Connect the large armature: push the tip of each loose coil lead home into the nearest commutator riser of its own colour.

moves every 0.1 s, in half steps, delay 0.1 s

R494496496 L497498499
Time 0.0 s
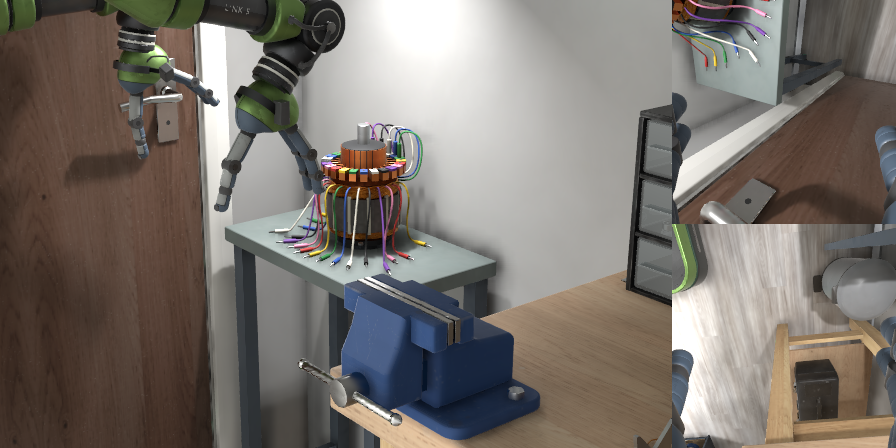C519 R476616615500600500581500558126t500425646i512574647m488574647e427530573 L432614706539588528429548449126t500575645i512426647m488426647e352551649

hold
hold
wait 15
R494496494499502498500t500501500i500499500m500499500 L496498495500498500500t500499500i500501500m500501500
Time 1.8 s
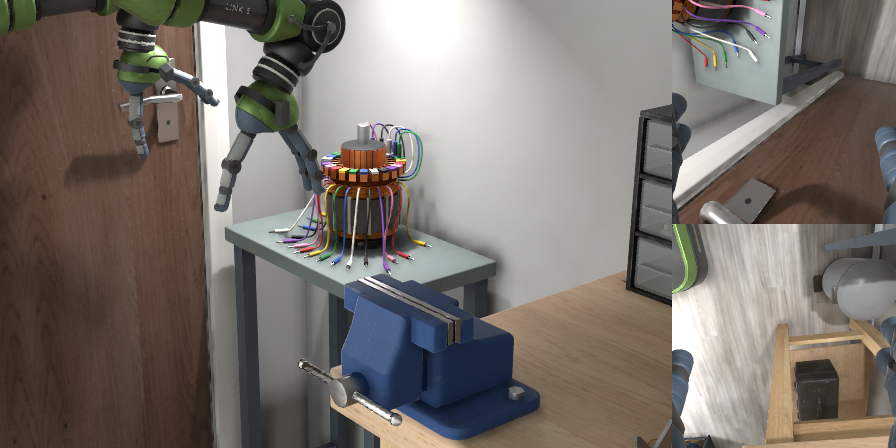C519 R476616615500600500581500558126t500425646i512574647m488574647e427529574 L432614706539588528429548449126t500575645i512426647m488426647e352551649

R489500493494514496500t500509500i500491500m500491500 L479496482501484497500t500491500i500509500m500509500
R482504491487528492500t500512500i500488500m500488500 L461496467502470495500t500488500i500512500m500512500
R477506489481538490500t500511500i500489500m500489500 L444496456504460492500t500489500i500511500m500511500
R474508488480542490500t500510499i500490499m500490499 L438494452503456490500t500489500i500511500m500511500
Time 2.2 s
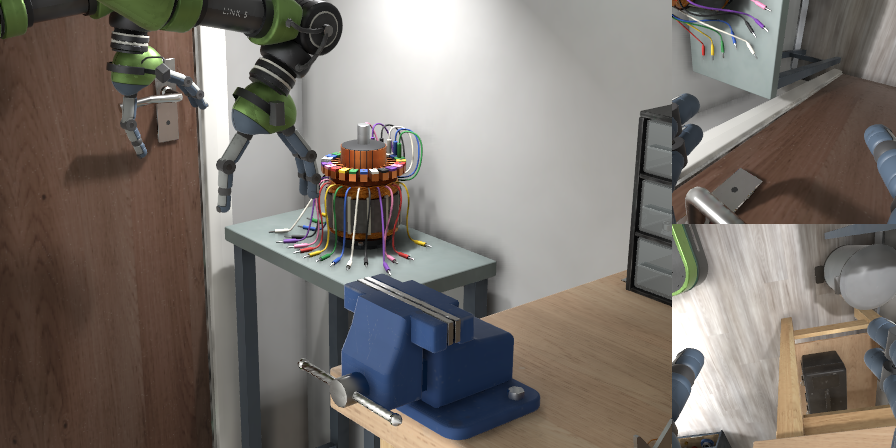C519 R475617615502600496585500553115t500433646i512565647m488565647e426531573 L429614704537587531433549444116t500567646i512434647m488434647e349555646

R474508486481542490500t500511500i500489500m500489500 L438494450502454489500t500489500i500511500m500511500
R474506486481542490500t500511500i500489500m500489500 L438496452502454489500t500489500i500511500m500511500
R474508486481542488500t500512500i500488500m500488500 L440496451502456489500t500489500i500511500m500511500
R474506486481542488500t500511497i500489496m500489496 L438496452502456489500t500489497i500511496m500511496
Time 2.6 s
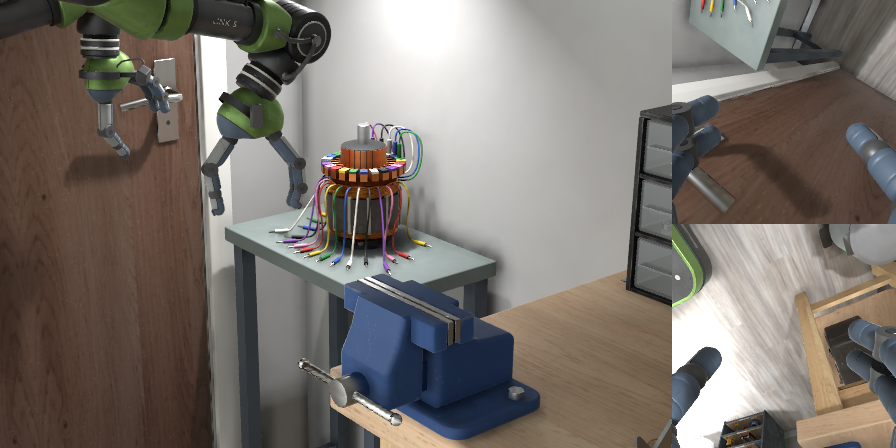C519 R471619613506598482596499527086t500448646i512551647m488551647e424534574 L417613696532584544457554428087t500552646i512449647m488449647e337565636

R473508484483542487500t500511492i500489491m500489491 L438494452500456489500t500489493i500511492m500511492
R473506484485544486500t500513485i500487485m500487485 L436494452500454489500t500488486i500513485m500513485
R471506483485544488500t500512487i500489488m500489488 L438494452498456488500t500488486i500512487m500512487
R470504481485544488500t500511491i500489492m500489492 L438496452496456489500t500489491i500511492m500511492
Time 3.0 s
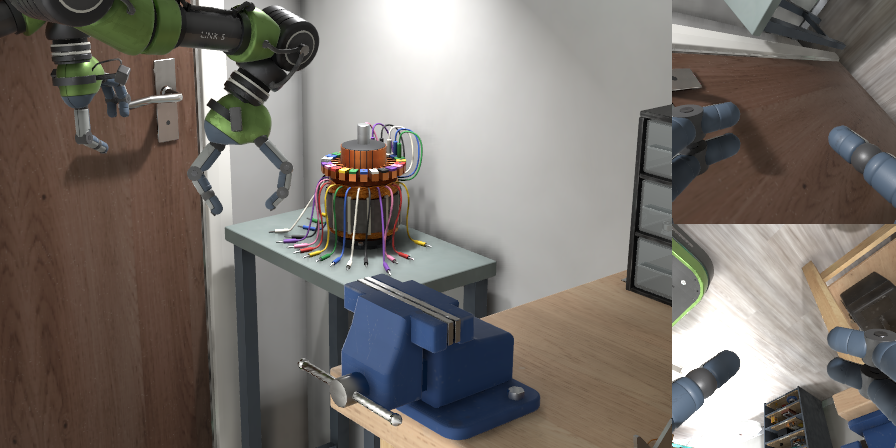C519 R467621610507595470600493501053t500464635i512534635m488534635e420539572 L406612688525582552481556420055t500537636i512466636m488466636e325571628

R467504480485544488500t500510496i500490497m500490497 L439496454494456489500t500489496i500510497m500510497
R467502480487542488500t500510499i500489499m500489499 L439496454494456489500t500490499i500512500m500512500
R476500485492530490500t500512500i500489500m500489500 L437494454492456490500t500487500i500512500m500512500
Rt500505498i500497499m500497499 L440496457492458490500t500494497i500504498m500504498
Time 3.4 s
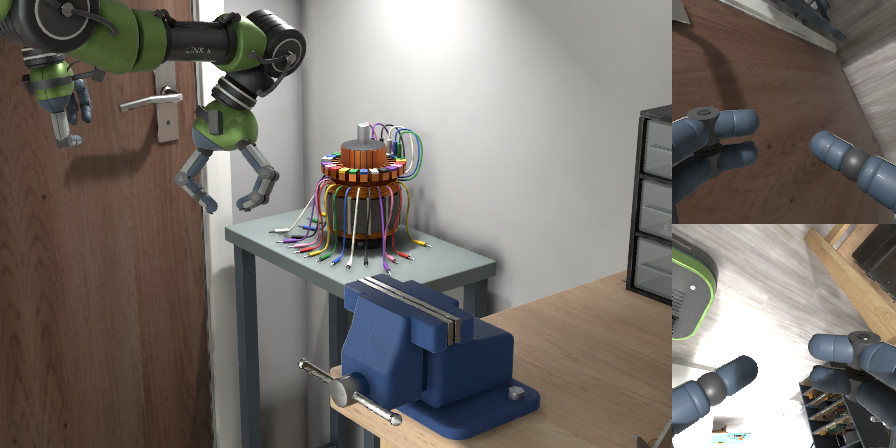C519 R462621607504592460596485477028t500477629i512522630m488522630e415546568 L396611680516582555507554416028t500524630i512479631m488479631e315574621

R494498496t500502500i500498500m500498500 L458496470494470494500t500497500i500503500m500503500
Rt500504498i500497499m500497499 Lt500496498i500503499m500503499
Rt500511495i500491497m500491497 Lt500489495i500509497m500509497
Rt500501500i500499500m500499500 Lt500499500i500501500m500501500
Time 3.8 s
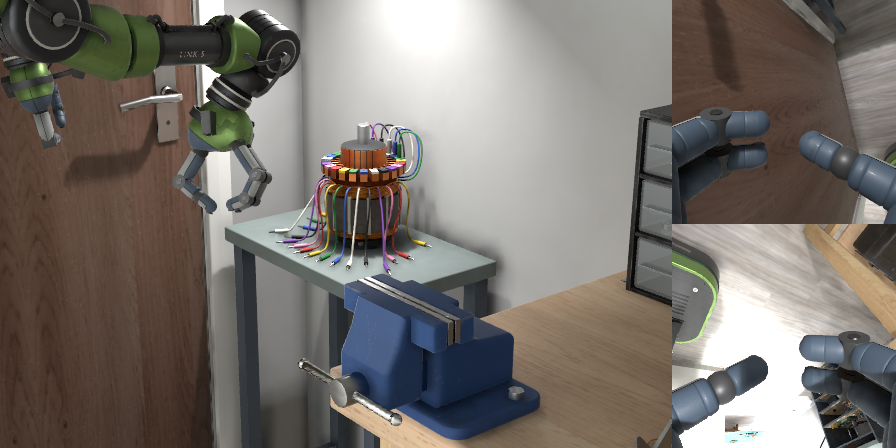C519 R461621606504591460595484473017t500483628i512517630m488517630e413549567 L389611675510584554523551417016t500517628i512484630m488484630e307575616

Rt500506497i500495498m500495498 Lt500494497i500506498m500506498
Rt500497504i500502502m500502502 Lt500504504i500498502m500498502
Lt500503503
Rt500496503i500502502m500502502 L497498497i500497502m500497502
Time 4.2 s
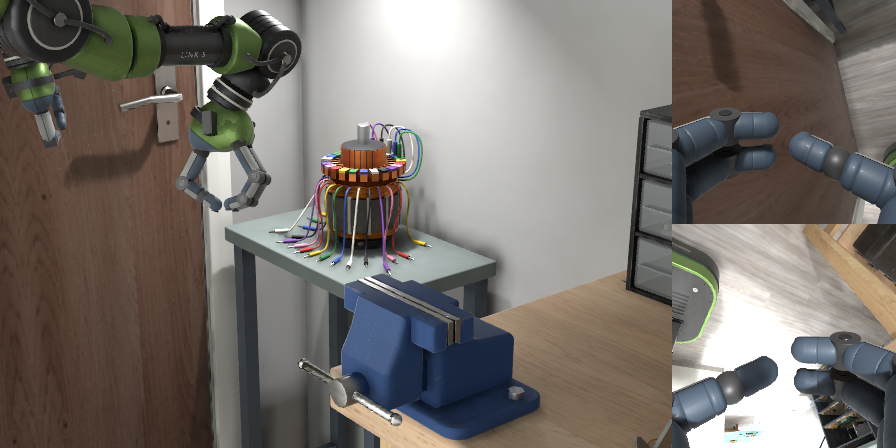C519 R461621607504591460595484473010t500487628i512514629m488514629e413549567 L389611675510584554523551417009t500513628i512488629m488488629e308575616

L497496497
hold
hold
hold
R486498490497514497500 L480498486497486497500
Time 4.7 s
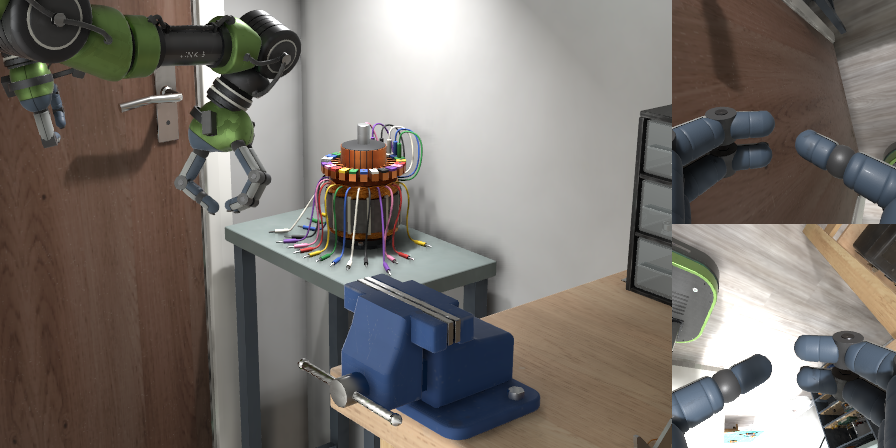C519 R461621607504591460595484473014t500484629i512515631m488515631e413549567 L389611675510584554522551417014t500516630i512486631m488486631e307575616

R474496480495530491500 L463498473492472494500
R460496470493542487500 L449496465489462493500
R454492465495546485500 L446496462487460494500
R451490462497546484500 L446496462487460494500
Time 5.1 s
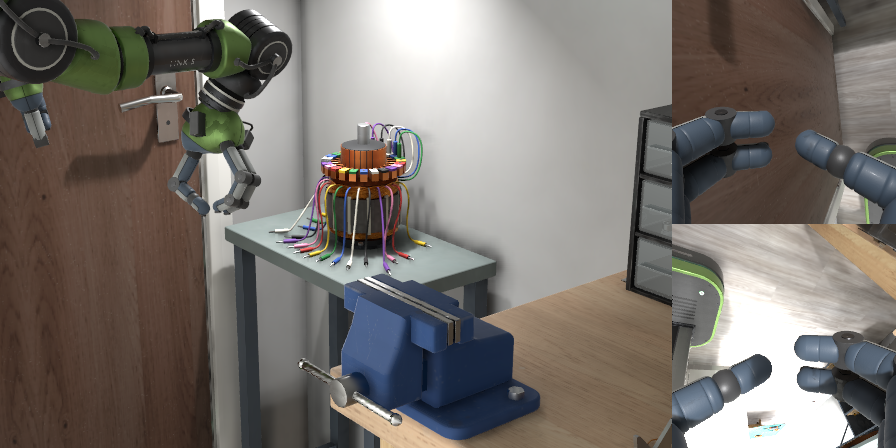C519 R457621603501590456588478458014t500484629i512515631m488515631e409554563 L383610671504586551537546419014t500516630i512486631m488486631e303576614

R449490463499546485500 L449496463487460494500
R448490461499546485500 L447498466485462495500
R447488459502544487500 L449498465485462495500
R444486456504544486500 L449496465486462496500
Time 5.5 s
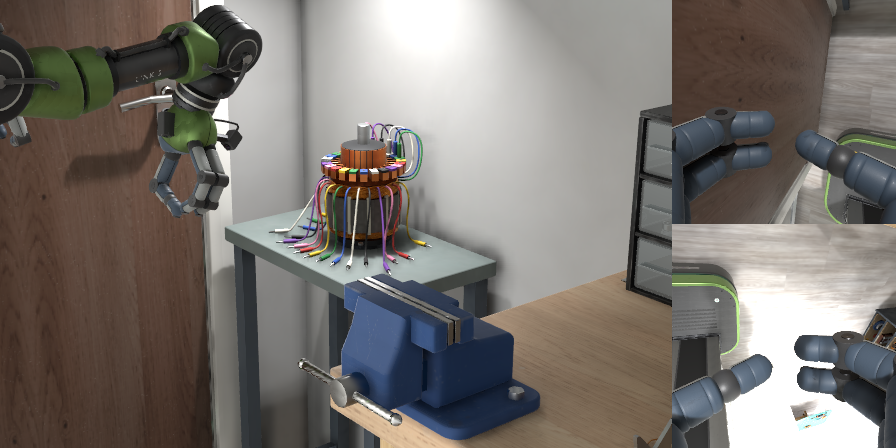C519 R448619597497590456571470436014t500484629i512515631m488515631e399563554 L374610665496590543557538427014t500516630i512486631m488486631e296576609

R443484454505544485500 L449496463486460496500
R441484453505546485500 L449496463486460496500
R442484455506546487500 L449496463486460496500
R442484455508546487500 L449496465486460496500
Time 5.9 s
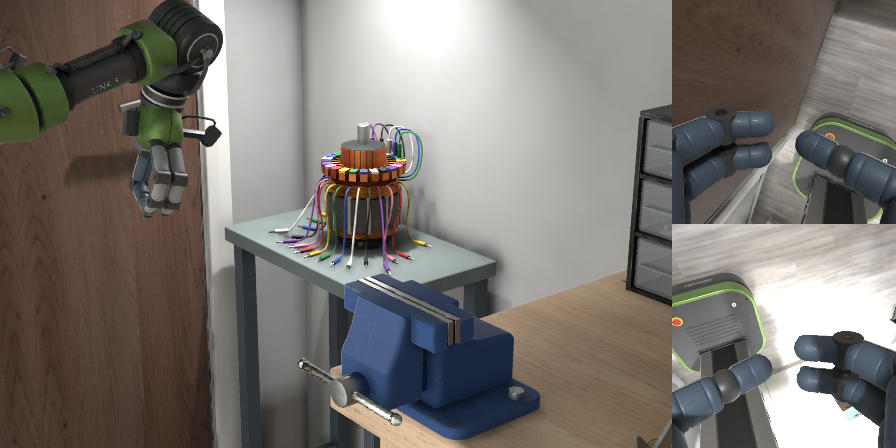C519 R438617590494591460549467419014t500484629i512515631m488515631e388571542 L365610659489593534573531439014t500516630i512486631m488486631e290575605

R443482454509544488500 L450498467486460496500
R443482454509544488500 L450498467486460496500
R442482455509544488500 L450496467486460496500
R442482455511546488500 L450496467487462498500
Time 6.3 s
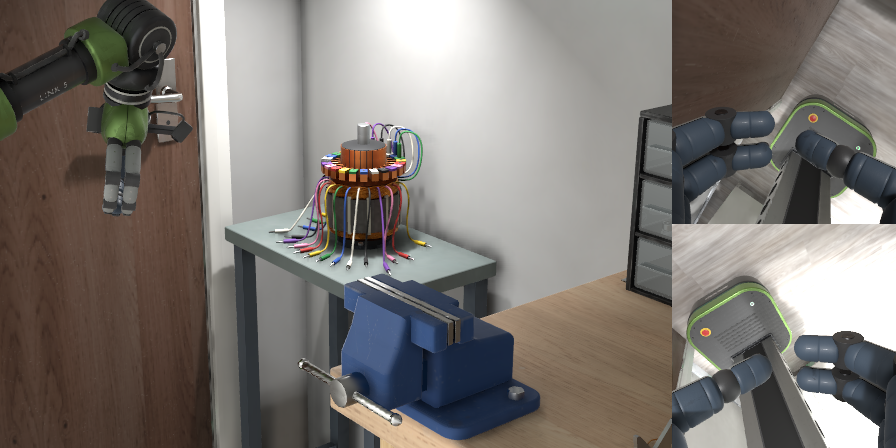C519 R428614582491594467523469407014t500484629i512515631m488515631e375575531 L356609653484596522587524456014t500516630i512486631m488486631e283573599

R441482453511546488500 L450498467487462498500
R441482453511546490500 L452498466487460498500
R441482453512544492500 L452498466487460498500
R441482453512544492500 L452496466487460498500
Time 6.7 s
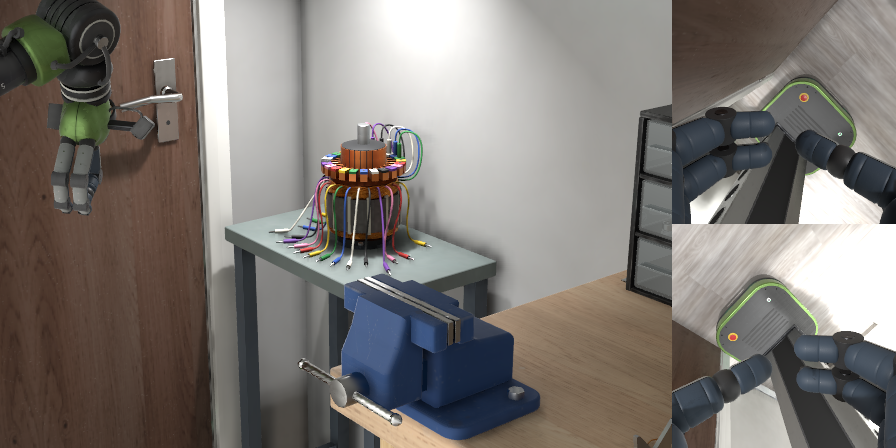C519 R418611575490596476494475403014t500484629i512515631m488515631e361576519 L348609647481598510595520476014t500516630i512486631m488486631e277571593

R443482454512542492500 L455496469487462500500
R459488468509530495500 L469498477492474501500
hold
R494498496 L495500498
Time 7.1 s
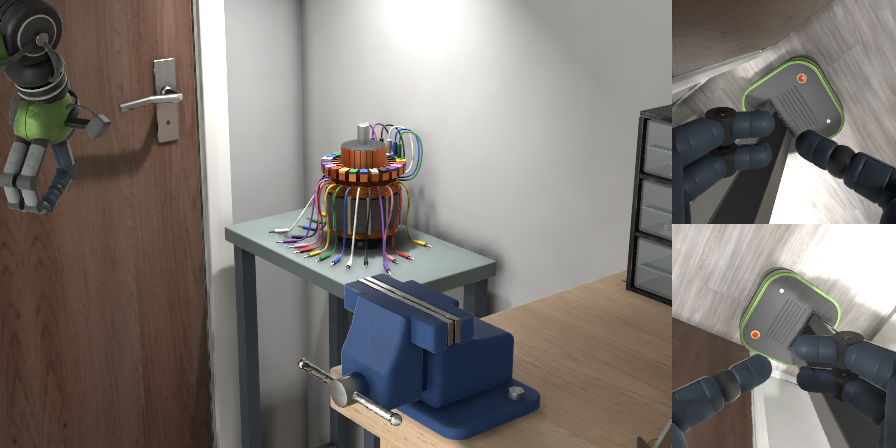C519 R410608568489598485472482406014t500484629i512515631m488515631e347573508 L341609642481598500598519494014t500516630i512486631m488486631e273568586

hold
hold
L500500500500500500500
hold
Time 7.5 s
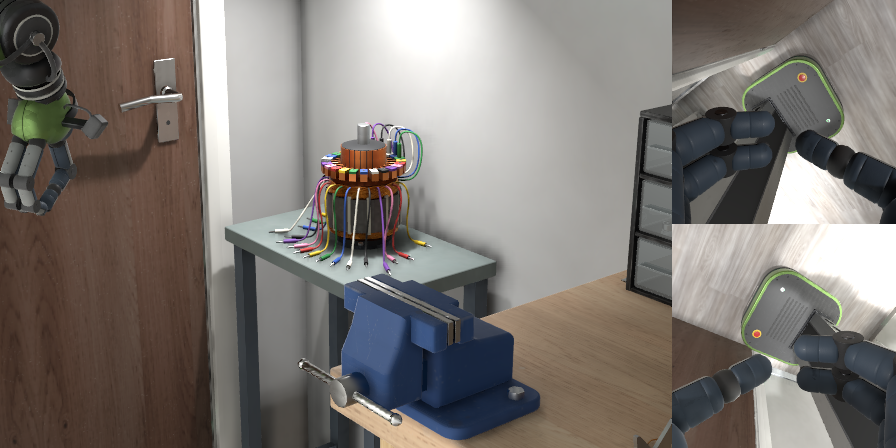C519 R409608568489598485471482406014t500484629i512515631m488515631e346573507 L341609642481598499598519495014t500516630i512486631m488486631e272568586

hold
R497500499
R497500499
hold
hold
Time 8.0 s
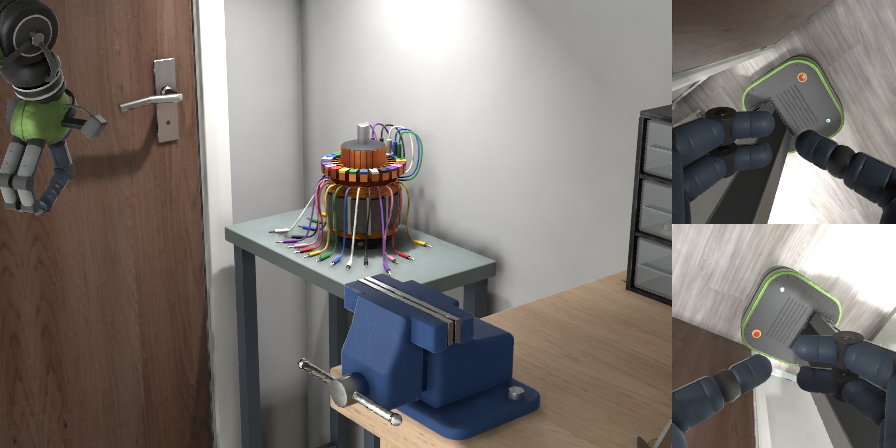C519 R409608568489598485471482406014t500484629i512515631m488515631e346573507 L341609642481598499598519495014t500516630i512486631m488486631e272568586

hold
B504499500
B510498500
B518497500
B526497500
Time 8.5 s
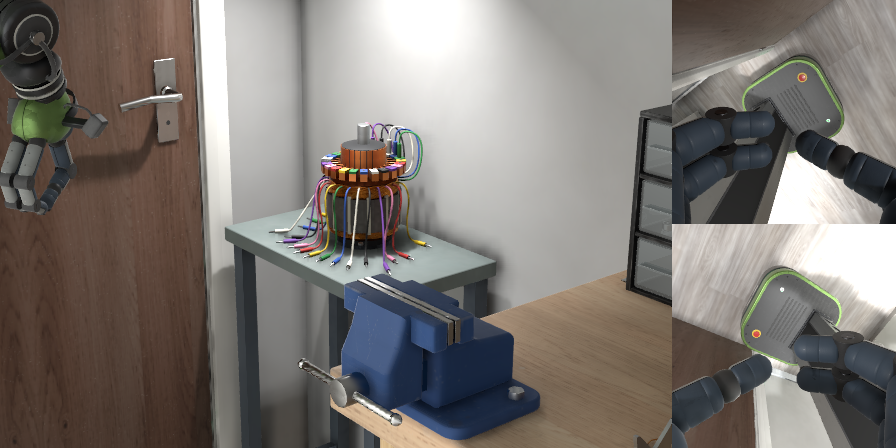C519 R410608568489598485471483406014t500484629i512515631m488515631e348573507 L341608642481598500598519495014t500516630i512486631m488486631e274568586

B533495500
B540494500
B546493500
B551492500
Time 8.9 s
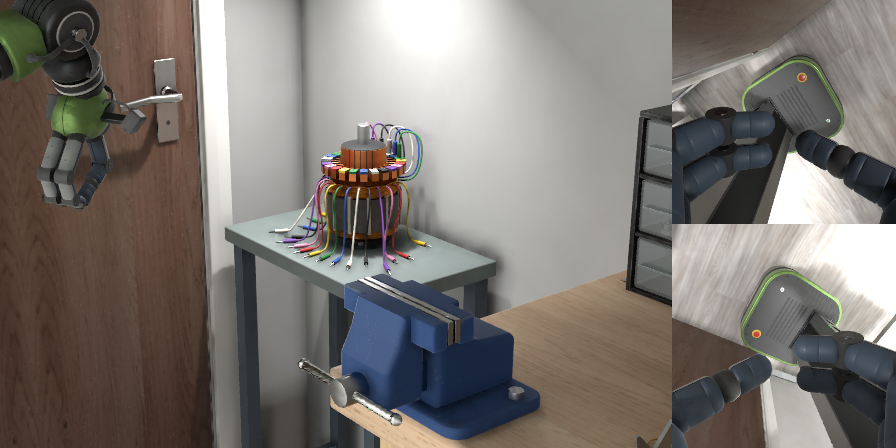C519 R420608574489598485471482406014t500484629i512515631m488515631e360573513 L351609647481598500598519495014t500516630i512486631m488486631e285568592

B555491500
B560491501
B563491501
B566490500
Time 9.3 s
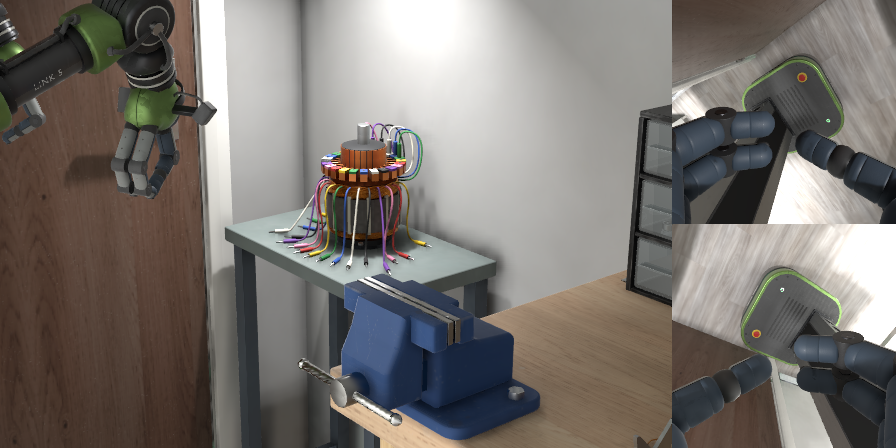C519 R440608584489598485471482406014t500484629i512515631m488515631e380573524 L371609657481598500598519495014t500516630i512486631m488486631e306568603

B567490500
B568490500
B567490500
B566490500
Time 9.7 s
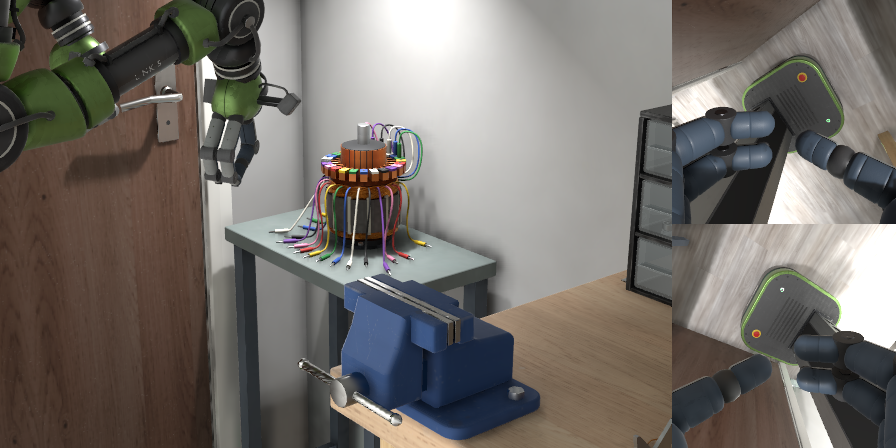C519 R465608597489598485471482406014t500484629i512515631m488515631e405573537 L396609670481598499598519495014t500516630i512486631m488486631e331568616

B564490501
B562491500
L497498499 B558491500
B553492500
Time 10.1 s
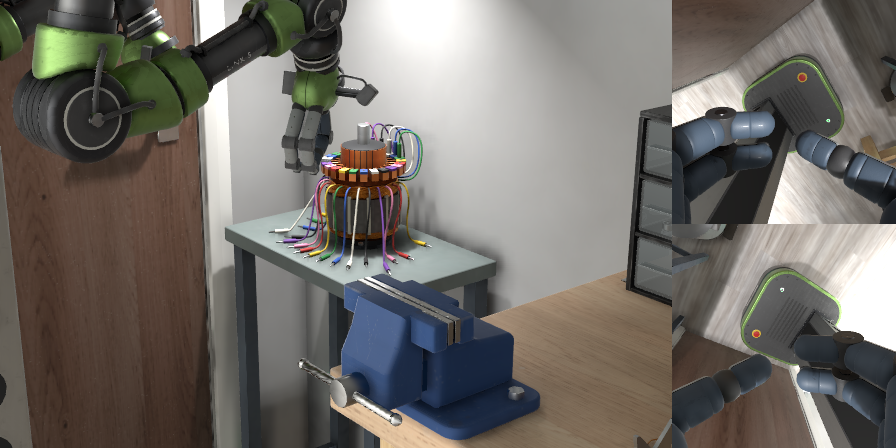C519 R492608611489598485471482406014t500484629i512515631m488515631e430573549 L424609685480598499598520495014t500516630i512486631m488486631e355568628

B548492501
B542494500
B536495500
B529496500
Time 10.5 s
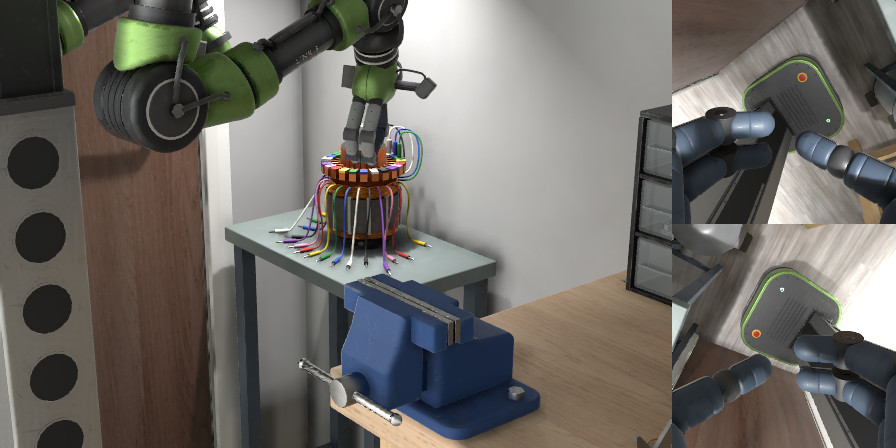C519 R511608621489598485471482406014t500484629i512515631m488515631e448573559 L443609694480598499598520495014t500516630i512486631m488486631e374568638

B522496500
B514497500
B507499500
hold
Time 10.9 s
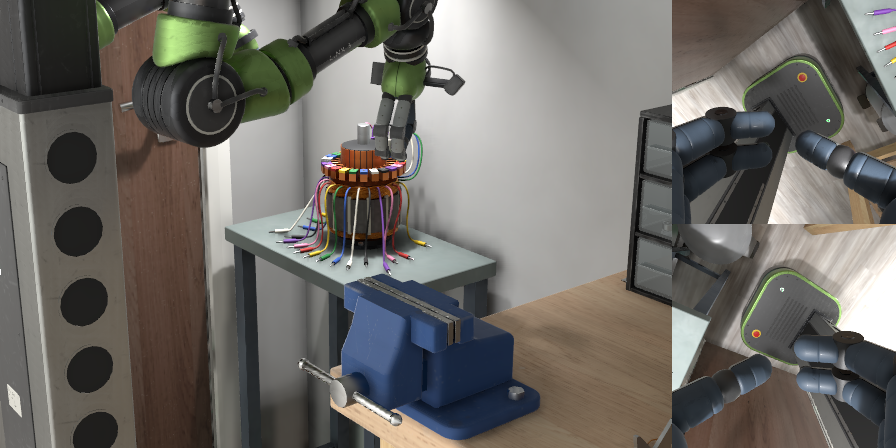C519 R520608625489598485471482406014t500484629i512515631m488515631e457573563 L451609699480598499598520495014t500516630i512486631m488486631e383568642

hold
hold
hold
hold
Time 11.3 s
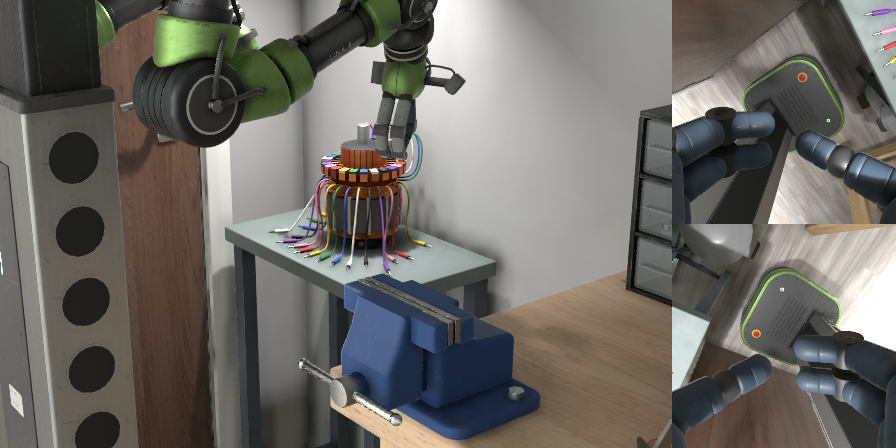C519 R520608625489598485471482406014t500484629i512515631m488515631e457573564 L451608699481598499598519495014t500516630i512486631m488486631e383568642

hold
R500506500 L500506500
R497518499e500518500 L497518499e500518500
R497534499e500536500 L497534499e500536500
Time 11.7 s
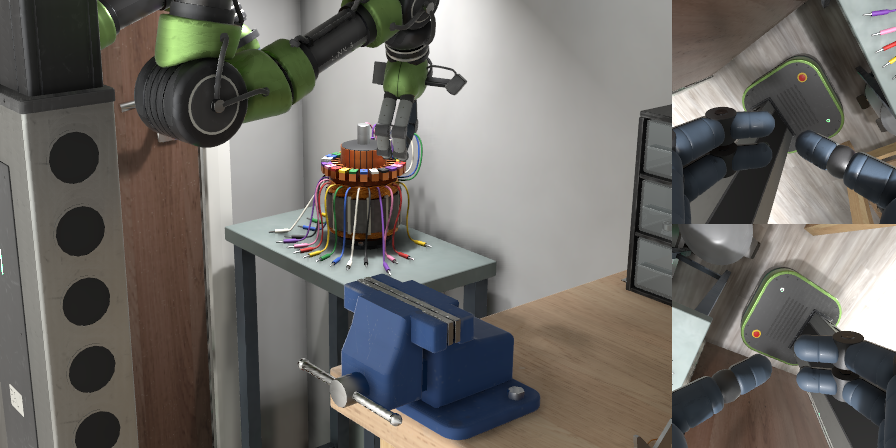C519 R520608625489598485471482406014t500484629i512515631m488515631e457573564 L452609699480598499598519495014t500516630i512486631m488486631e383568643

R497550499e500550500 L497550499e500550500
R500562500e497552499 L500562500e497552499
R500560500e497552499 L500560500e497552499
R500558500e499552498 L500558500e500552500
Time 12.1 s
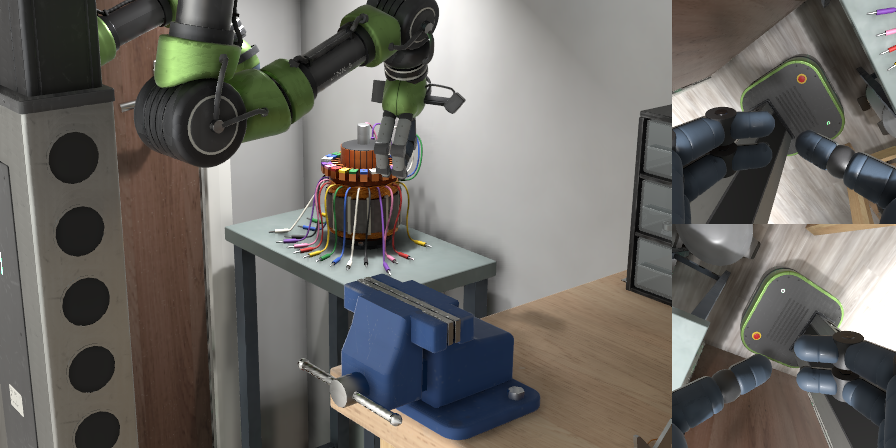C519 R520616625489598485471482406014t500484629i512515631m488515631e457580563 L451617699481598499598519495014t500516630i512486631m488486631e383575642

R499552498e500552500 L499552498e500552500
R499550498e500552500 L499550498e500552500
R499550498e500552500 L499550498e500552500
R498550501e500552500 L500550500e500552500
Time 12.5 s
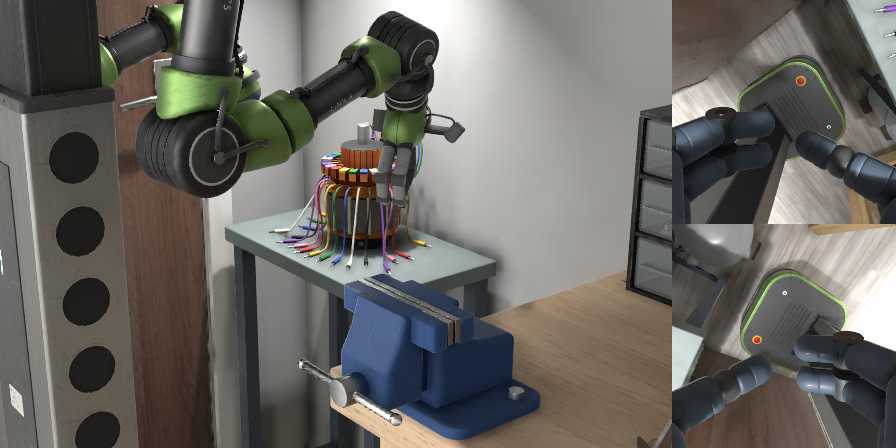C519 R520626625489598485471482406014t500484629i512515631m488515631e457589563 L451626699481598499598519495014t500516630i512486631m488486631e383584642

R500552500e500552500 L500552500e500552500
R500548500e501552502 L500548500e500552500
R500538500e503552503 L498538501e503552501
Re503538503 L498522501e503538501
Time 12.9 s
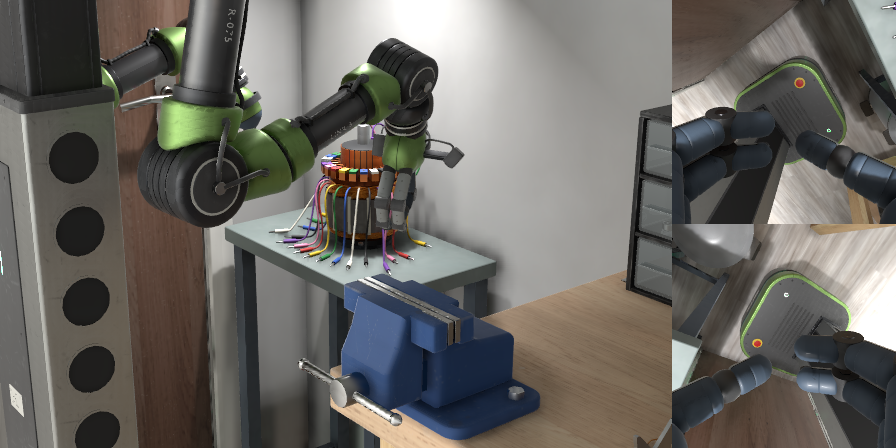C519 R520634625489598485471482406014t500484629i512515631m488515631e457598563 L451634699481598499598519495014t500516630i512486631m488486631e383593642

hold
hold
R499502498 L499500498
hold
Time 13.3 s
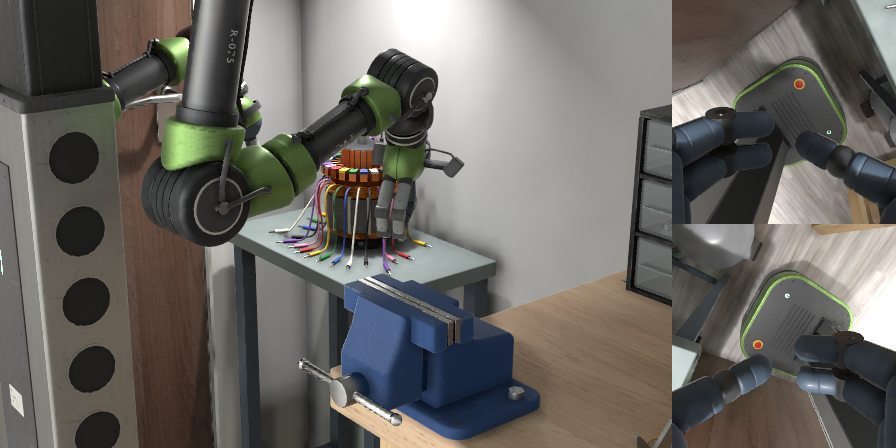C519 R520637626489598485471482406014t500484629i512515631m488515631e458602564 L451638699481598499598519495014t500516630i512486631m488486631e383597643

hold
R510494541503498501500 L501490508500496500500
R521488582 L503482520500494500500
R531482616503496501500 L506474528500492500500
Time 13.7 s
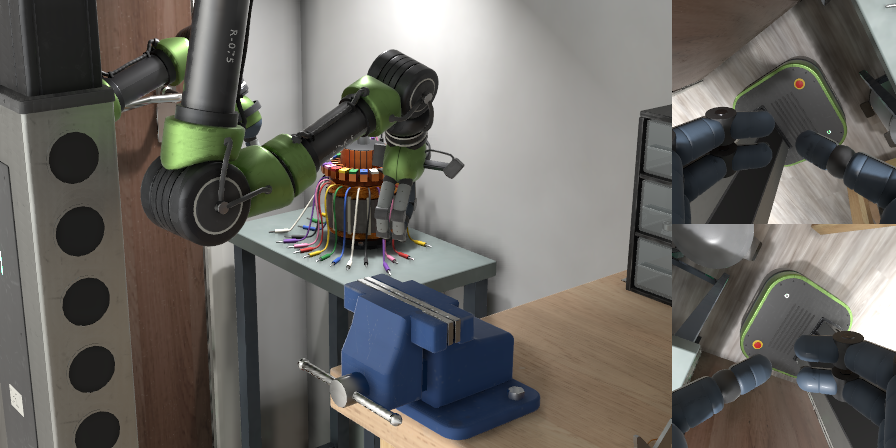C519 R520638626489598485472483406014t500484629i512515631m488515631e458603564 L451638699481598499598519495014t500516630i512486631m488486631e383597643

R533482624 L506472530500492500500
R533480624503498501500 L506472530500492500500
R531478623 L504470528500492500500
R530478621 L504470528500490500500
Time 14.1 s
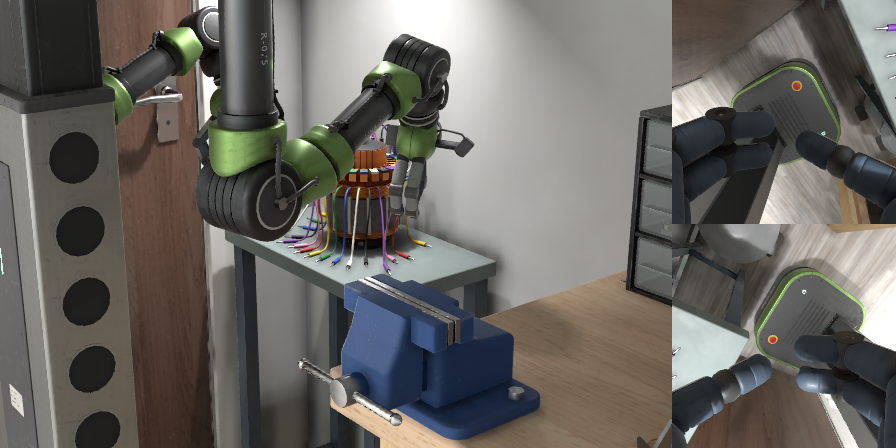C519 R526635647488598486474483405014t500484629i512515631m488515631e474605577 L453633704481598498598519500014t500516630i512486631m488486631e389600645

R530478621 L503470527500490500500
R530478621500502500500 L503472527501492502500
R531478623 L504472528501492502500
R529478623499502498500 L504470528500492500500
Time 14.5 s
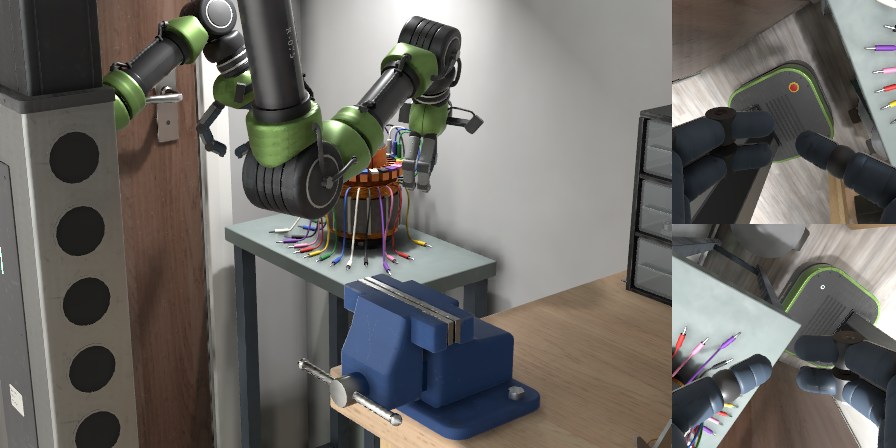C519 R532631668488598486474483405014t500484629i512515631m488515631e487604594 L453628709481598497598519506014t500516630i512486631m488486631e394602649

R528478622499502498500 L503470527500492500500
R528478622501504496500 L503470527500492500500
R527478613501504496500 L502472525502492499500
R519482578 L502480516
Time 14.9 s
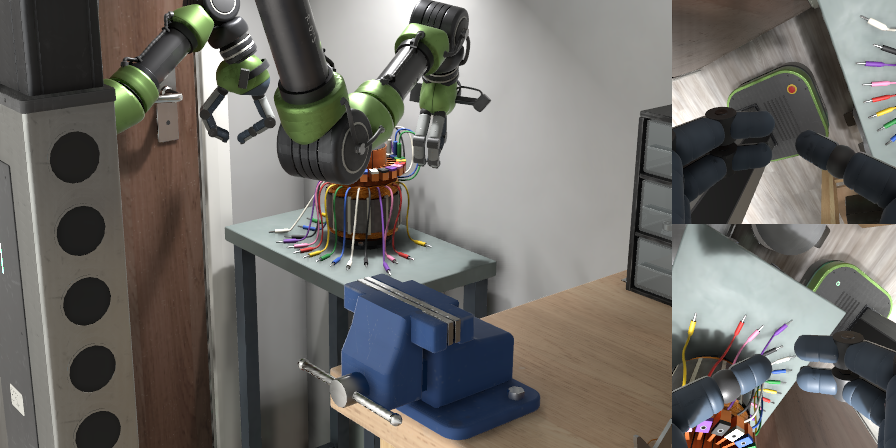C519 R538628690488598485472482406014t500484629i512515631m488515631e496597612 L454623714481598496598520510014t500516630i512486631m488486631e399603654

R510490539
L500496500
L499498496500500500500
hold
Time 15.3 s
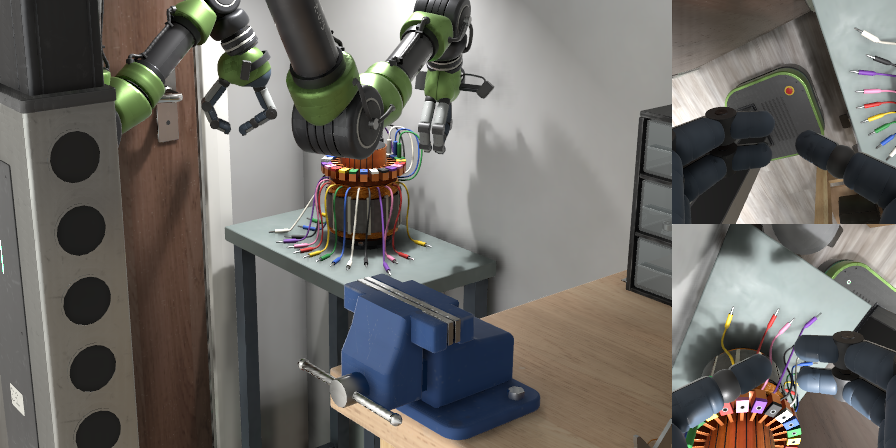C519 R540626700489598485471482406014t500484629i512515631m488515631e499593620 L455621717481598496597519513014t500516630i512486631m488486631e401604656

hold
hold
L502500499
hold
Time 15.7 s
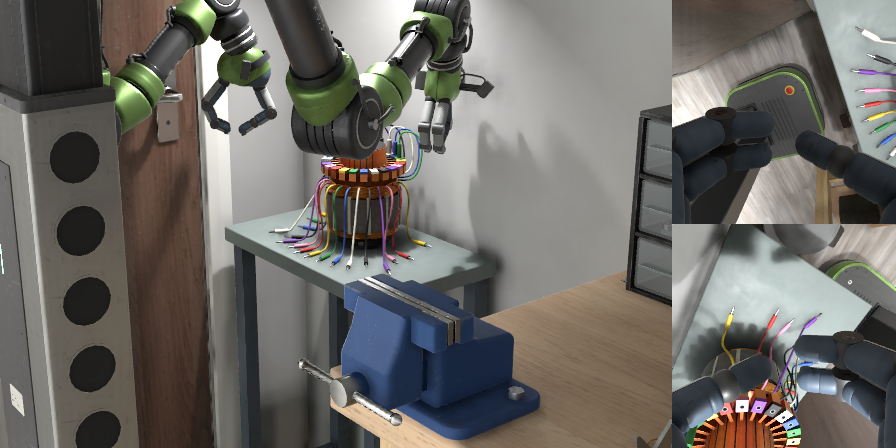C519 R540626700490598485471483406014t500484629i512515631m488515631e499593620 L455621716481598496597519513014t500516630i512486631m488486631e402604656

hold
hold
R497502497499478490500
R495506498499454479500
